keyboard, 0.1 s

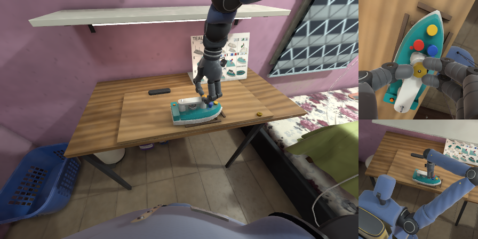R 113 345 446, 0 100 0, 48 0 -87, 13, tips 0 -19 158, 15 16 160, -15 17 160. Base. Head 3 48. Camera 479, 0 74 67, 100 0 0

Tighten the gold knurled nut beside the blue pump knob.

> d1 e10 x13
